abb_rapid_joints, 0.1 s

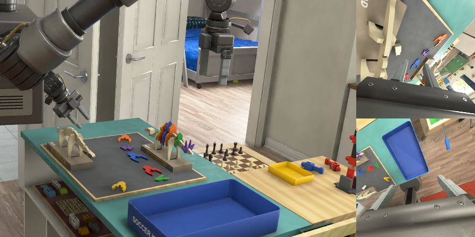R joints 137 20 -132 83 -75 45 143, 566 -263 1263, 0 0 -100, 0 -100 0, 110. L joints -19 86 -31 132 0 -44 21, 376 442 905, 63 -1 -77, 70 42 57, 39. Torso joints 813. Camera -67 -1503 1577, 38 87 -30, 92 -37 9
T_ROB_R: MoveAbsJ [136.5,20.1,-131.7,83.1,-74.7,45.2,142.8], vmax, fine, tool0;
T_ROB_R: g_MoveTo 110.0;
T_ROB_L: MoveAbsJ [-19.4,85.7,-31.3,131.9,0.2,-43.6,21.1], vmax, fine, tool0;
T_ROB_L: g_MoveTo 39.3;
Set_torso [812.8];

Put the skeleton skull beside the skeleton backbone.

T_ROB_R: MoveAbsJ [136.6,20.0,-131.8,82.8,-74.8,45.4,142.5], vmax, fine, tool0;
T_ROB_L: MoveAbsJ [-1.2,79.7,-33.4,129.8,-33.6,-43.8,42.0], vmax, fine, tool0;
Set_torso [811.8];
